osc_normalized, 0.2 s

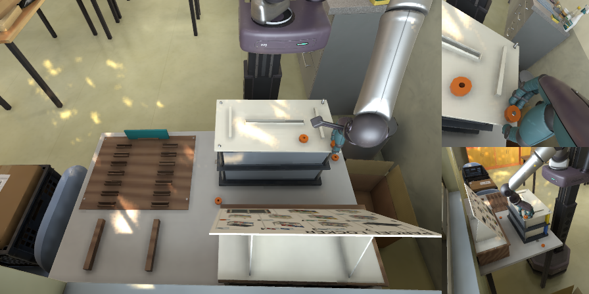R 415 187 253, 1 -1 -100, -95 31 -1, 34, tips 15 22 125, 24 71 126, 6 71 126, -10 40 62, -21 39 57. Base. Camera 887 -115 917, -57 -7 -82, -3 100 -6

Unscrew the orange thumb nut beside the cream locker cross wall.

[0.000, 0.000, 0.005, -0.001, 0.002, -0.654, 0.31, 0.000, 0.000, 0.000, 0.000, 0.000, 0.000, 0.000, 0.000, 0.000, 0.000, 0.000, 0.000, -0.003, 0.001, 0.007, 0.000, 0.000, 0.000]
